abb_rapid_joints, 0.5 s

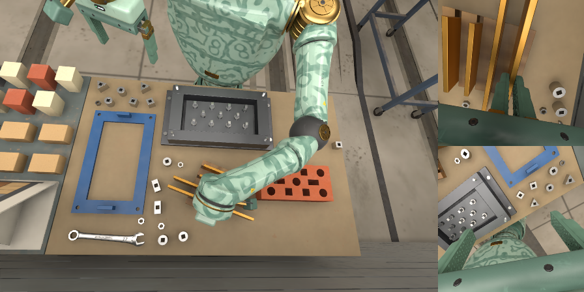R joints 139 34 -95 110 -93 118 -143, 392 -133 318, 0 0 -100, 0 -100 0, 110. L joints 83 22 -61 70 115 -132 -1, 612 167 93, 0 0 -100, 100 2 0, 8. Torso joints 281. Base. Camera 656 145 691, -33 -3 -94, -37 93 10
T_ROB_R: MoveAbsJ [139.4,34.3,-94.6,110.3,-93.1,118.0,-143.3], vmax, fine, tool0;
T_ROB_R: g_MoveTo 110.0;
T_ROB_L: MoveAbsJ [83.4,22.4,-61.0,69.6,115.2,-131.6,-0.6], vmax, fine, tool0;
T_ROB_L: g_MoveTo 7.7;
Set_torso [281.2];
Set_base [0.0,0.0,0.0];

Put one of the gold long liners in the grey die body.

T_ROB_R: MoveAbsJ [139.4,34.5,-94.5,110.6,-93.1,117.9,-143.2], vmax, fine, tool0;
T_ROB_L: MoveAbsJ [92.2,33.1,-71.3,97.7,132.7,-131.2,30.0], vmax, fine, tool0;
T_ROB_L: g_MoveTo 0.0;
Set_base [-0.1,0.0,0.0];
